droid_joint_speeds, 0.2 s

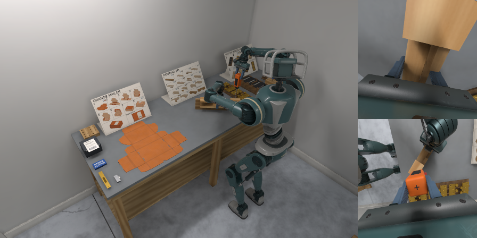R joints 117 37 -95 98 -61 89 148, 435 -110 338, -1 19 -98, 100 7 1, 42. L joints 86 9 -103 70 -88 74 -70, 518 12 62, 0 -2 -100, 76 -65 1, 58. Torso joints 416. Base. Camera -639 1243 1278, 63 -45 -64, -59 -81 -2

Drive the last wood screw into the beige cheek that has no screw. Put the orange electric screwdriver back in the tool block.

[-0.05, 0.01, -0.03, 0.04, -0.05, -0.06, 0.01, 0.71, 0.00, -0.01, 0.00, -0.02, 0.00, 0.00, -0.01, 0.84, 0.000, 0.000, 0.000, 0.00]
